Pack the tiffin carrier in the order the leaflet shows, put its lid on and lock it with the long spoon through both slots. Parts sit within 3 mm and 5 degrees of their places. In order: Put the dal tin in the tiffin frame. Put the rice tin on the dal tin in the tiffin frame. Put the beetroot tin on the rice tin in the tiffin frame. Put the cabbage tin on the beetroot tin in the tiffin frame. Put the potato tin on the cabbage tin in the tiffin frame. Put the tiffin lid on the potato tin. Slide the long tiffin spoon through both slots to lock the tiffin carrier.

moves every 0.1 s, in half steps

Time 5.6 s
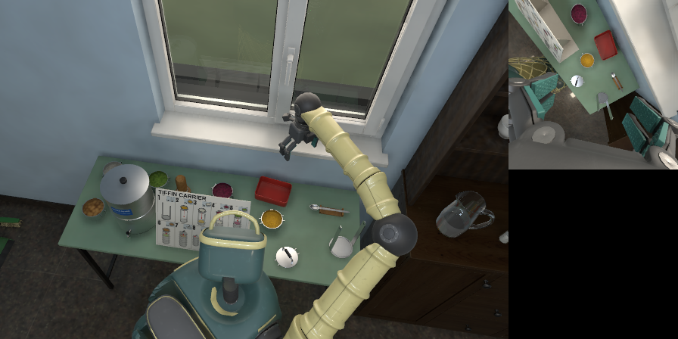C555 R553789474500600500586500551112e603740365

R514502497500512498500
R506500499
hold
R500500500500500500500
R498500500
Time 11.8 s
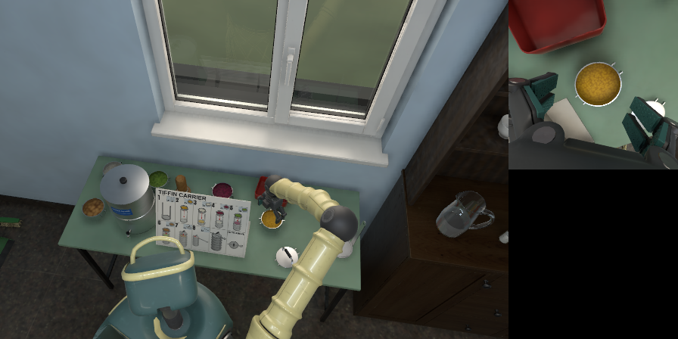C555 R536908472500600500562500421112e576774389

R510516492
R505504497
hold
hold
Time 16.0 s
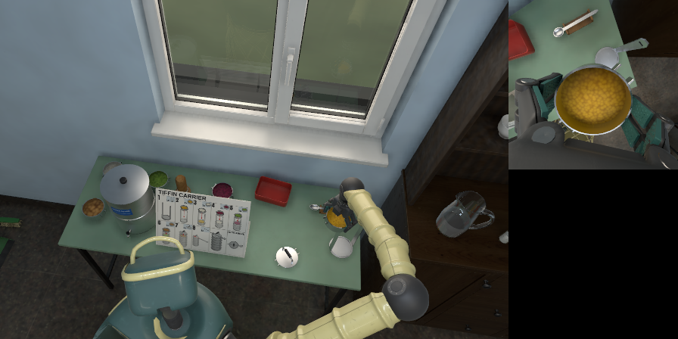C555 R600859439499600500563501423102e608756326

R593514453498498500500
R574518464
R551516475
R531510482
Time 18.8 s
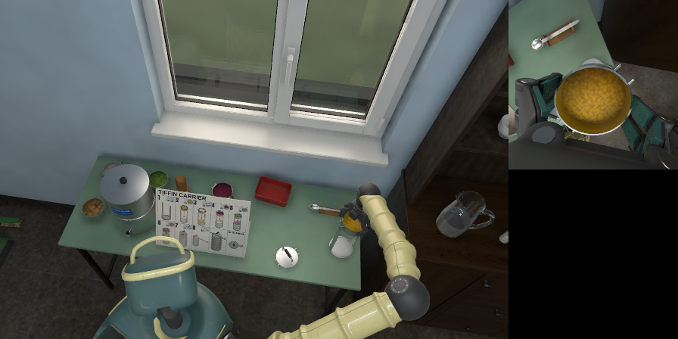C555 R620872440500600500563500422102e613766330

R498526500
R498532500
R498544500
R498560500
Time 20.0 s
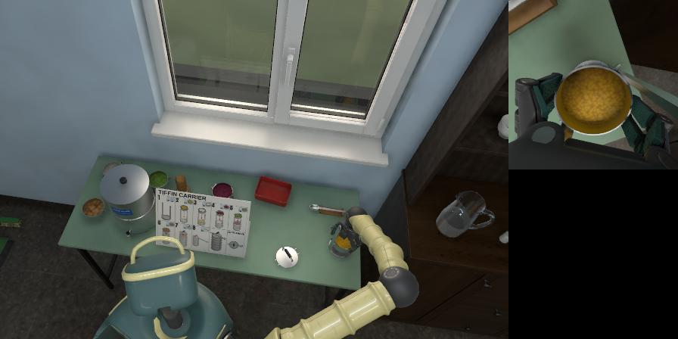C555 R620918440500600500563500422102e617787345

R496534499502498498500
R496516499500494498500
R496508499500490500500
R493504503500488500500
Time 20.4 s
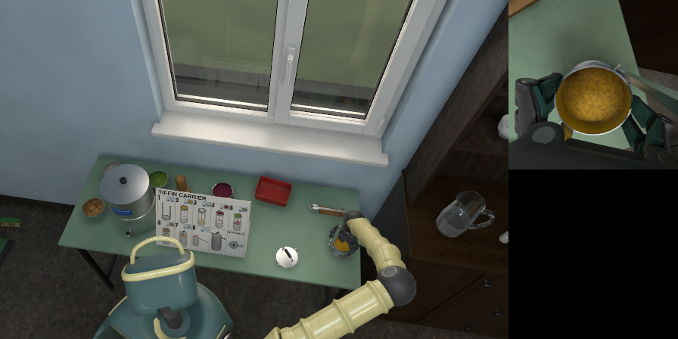C555 R619923440501600500566500425102e617790347

R493502503500486500500
R494498501500486500500
R494498499500488500500
R496498499500488500500
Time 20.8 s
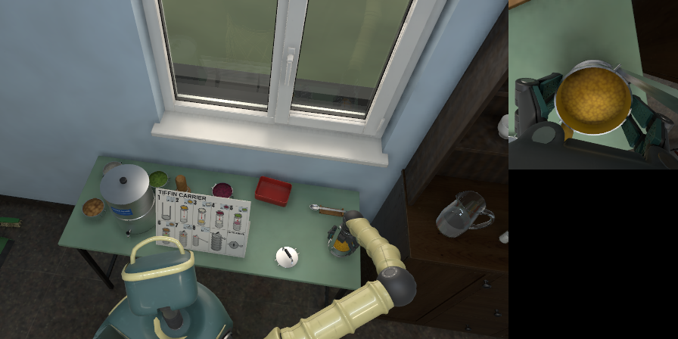C555 R618924440500600501573500431102e617791346

R496500499500488500500
R496500501500488500500
R494500501500488500500
R494500501500488500500
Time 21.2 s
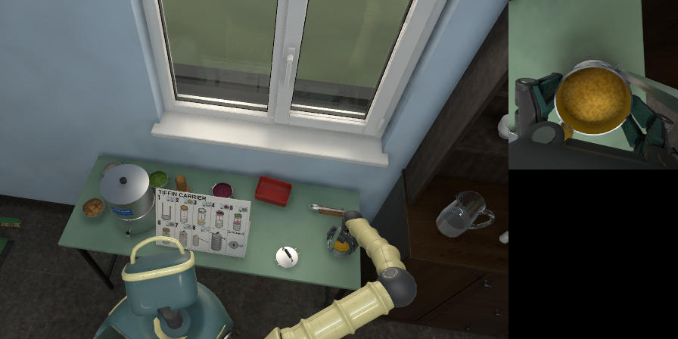C555 R618924441500600500579500438102e618792346

R494500501500488500500
R494500501500488500500
R494502501500488500500
R494502499500488500500
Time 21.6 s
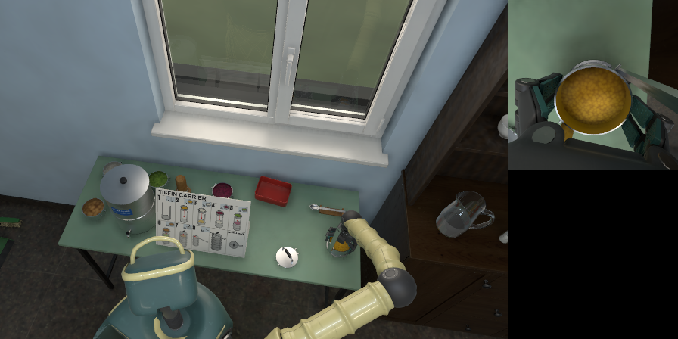C555 R617925441500600501584500446102e618793346

R496506499500492500500
R498508500500496500500
hold
hold
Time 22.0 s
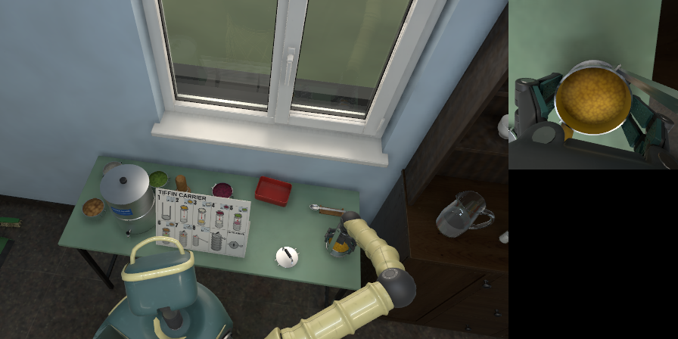C555 R616926441500600500586500449103e618794346

R500502500500498500514
hold
hold
hold
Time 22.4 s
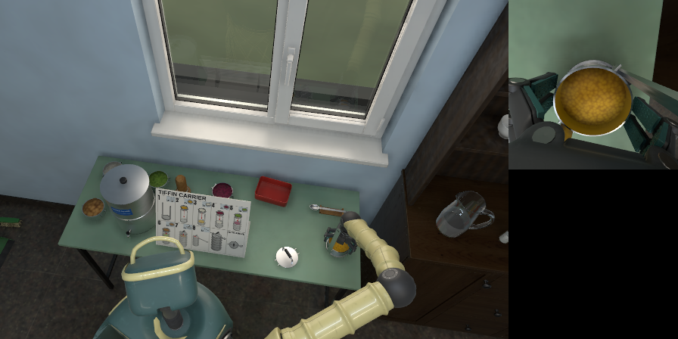C555 R616927441500600500586500450112e618794347

R498496500
R498486500
R500468500
R500440502
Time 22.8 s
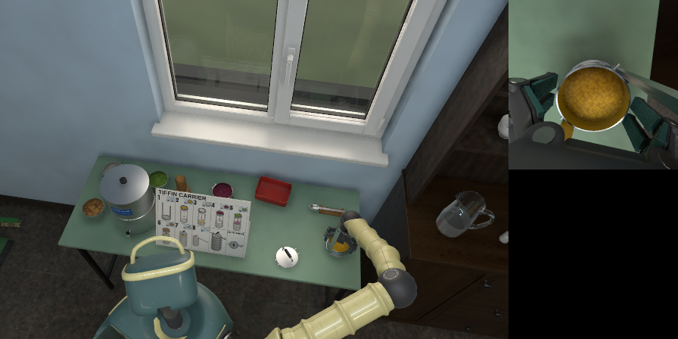C555 R616923441500600501586500450112e618792345

R498412500
R498386502
R498372502
R500364502e486430464
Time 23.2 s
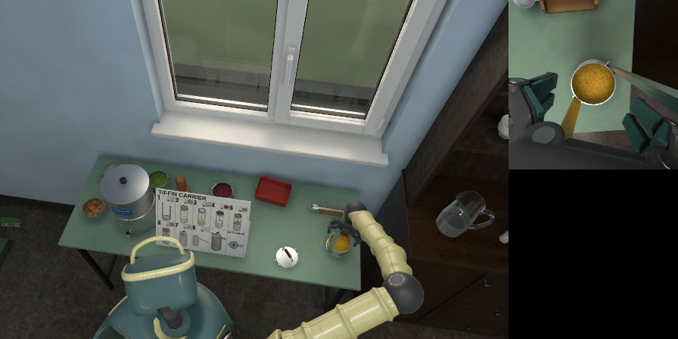C555 R616901441500600501587500450112e617781338

R500362498498502500500e484432463
R498362498
R497364497
R489364493
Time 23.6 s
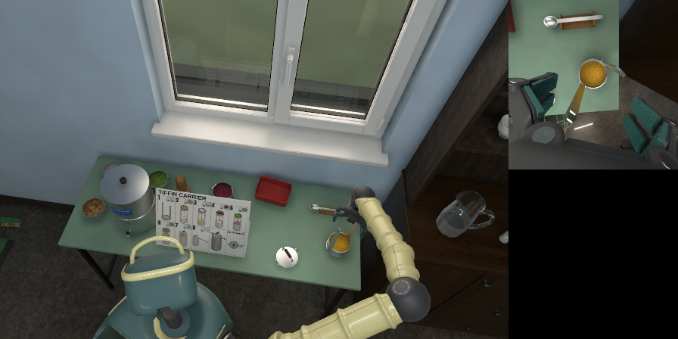C555 R616872440500600501586500449112e614767329

R479368485
R466378476
R458392470
R456418467
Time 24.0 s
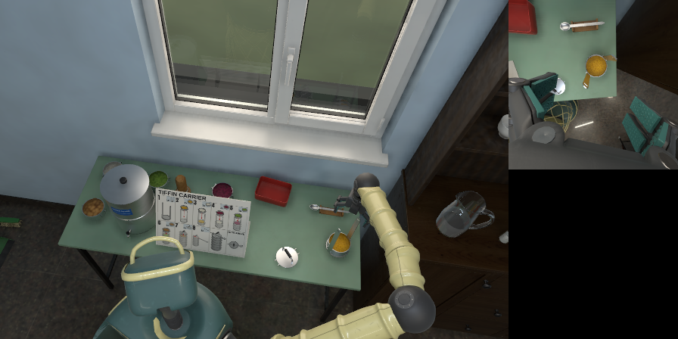C555 R610845436500600501586500449112e610756319

R458444468
R467472474
R477490483
hold
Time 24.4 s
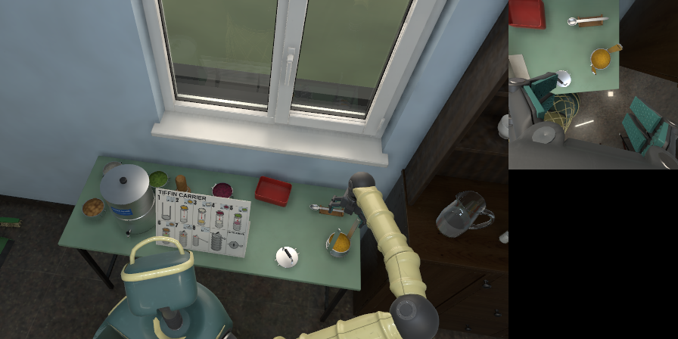C555 R603838430501600501586500449112e608752313

R496500499
hold
R498500500
B500500501
B500500505
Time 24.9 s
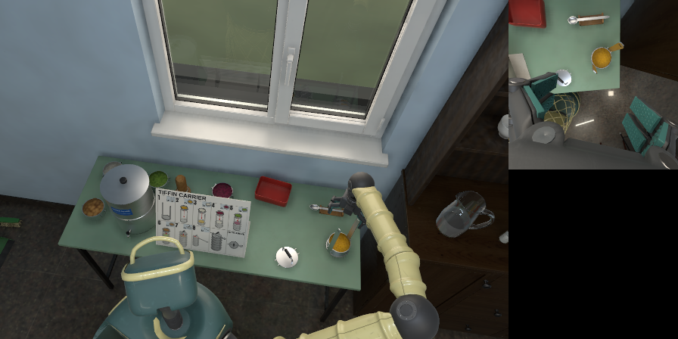C555 R602838430500600500586500449112e608752313

B500500511
B500500519
B500500527
R497500503 B500500534
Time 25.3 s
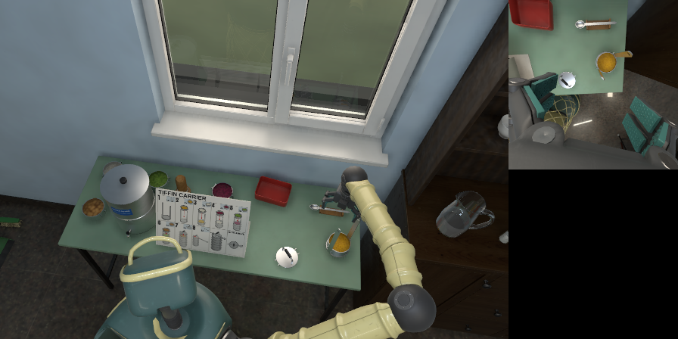C555 R597838436500600501588500453112e608752322

B500500541
B500500548
R497498501 B500500555
B500500561
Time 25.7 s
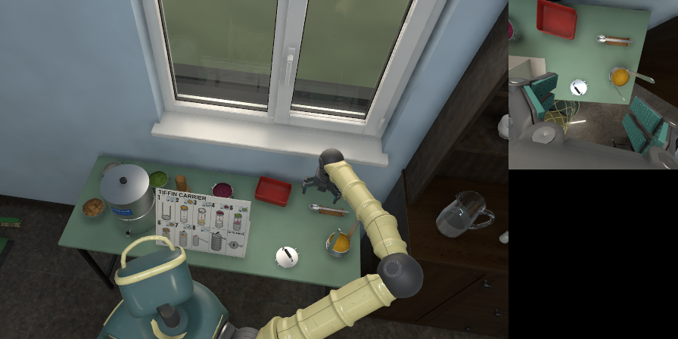C555 R576838458500600500594500467112e604752345

R495500502500498500500 B500500566
B500500571
B500500575
B500500579
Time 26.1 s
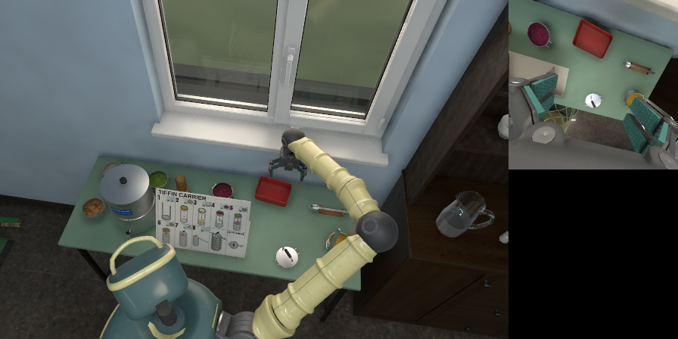C555 R542838482500600500599500488112e594752377

R497498500 B500500581
B500500583
B500500584
B500500585
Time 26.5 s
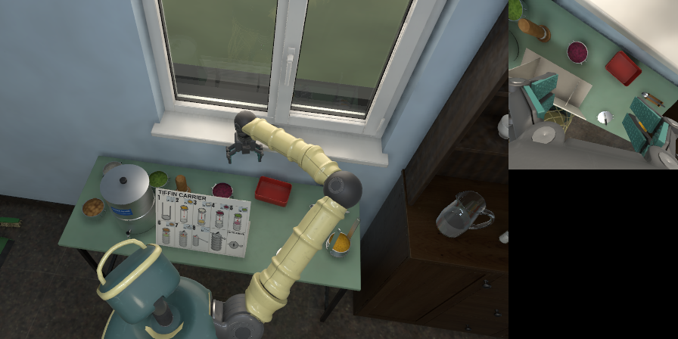C555 R503838498500600500600500509112e573752411

B500500584
B500500583
B500500581
B500500578
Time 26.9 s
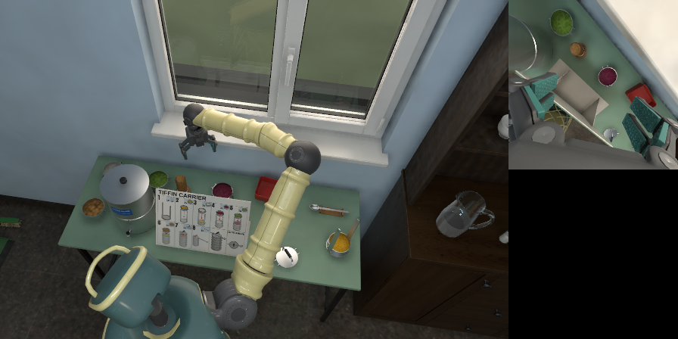C555 R449838506500600500593500537112e544752439

B500500574
B500500571
B500500566
B500500561
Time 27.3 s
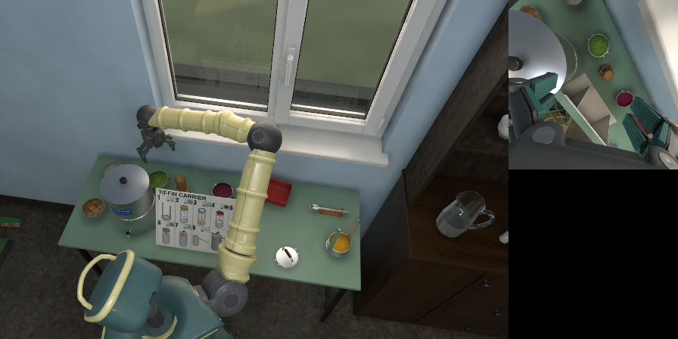C555 R407838502500600500583500556112e515752456

R502498500 B500500555
B500500548
R502500500 B500500541
R502500500 B500500534
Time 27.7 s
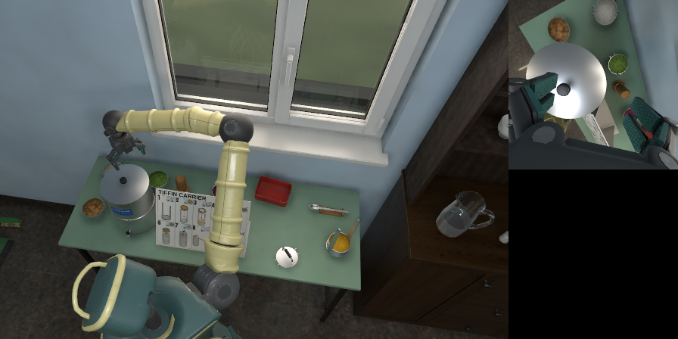C555 R380838494500600500574500567112e493752465

B500500526
R502498500 B500500519
B500500511
R504500500
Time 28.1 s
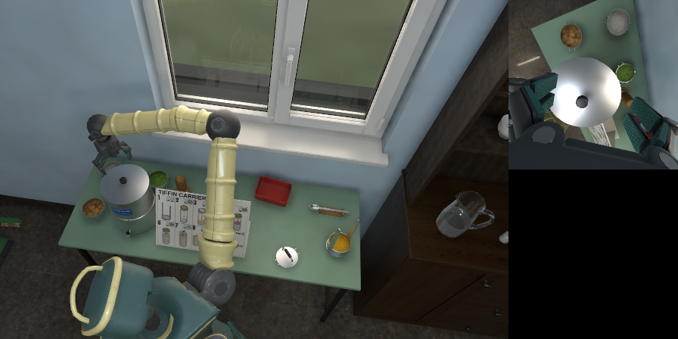C555 R369838490500600500570500572112e483752467

hold
hold
R498498498
hold
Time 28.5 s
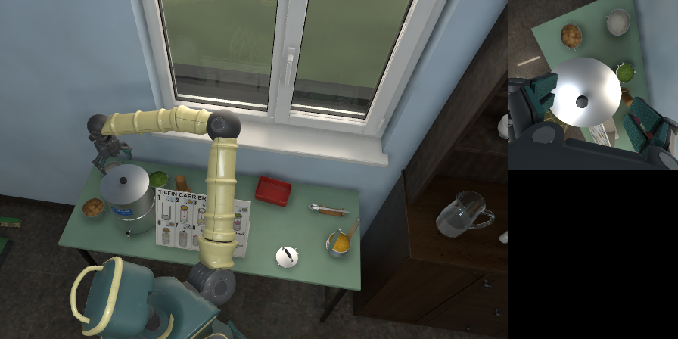C555 R369838490500600500570500572112e484752467

hold
hold
R494500508500502500500
R484500518500506500500
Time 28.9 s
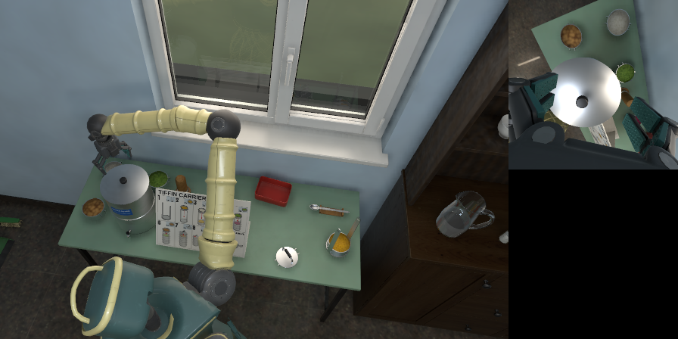C555 R369838491500600500570500571112e483752467

R471504537500514498500
R461512553500520498500
R450528567500524500500
R444544575500528502500
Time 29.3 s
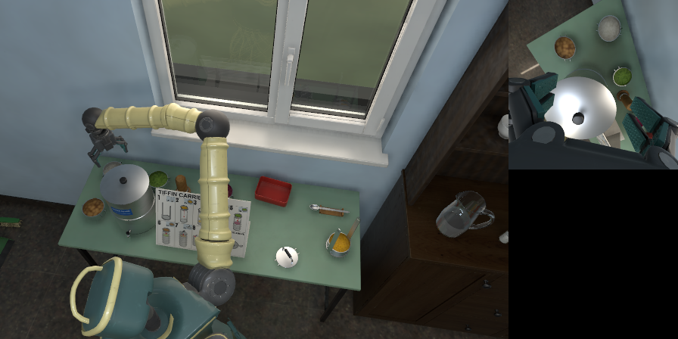C555 R361841501501600499579500561112e473754469

R444560575502530502500
R450570571502532500500
R453580563502532500500
R455586559502532502500
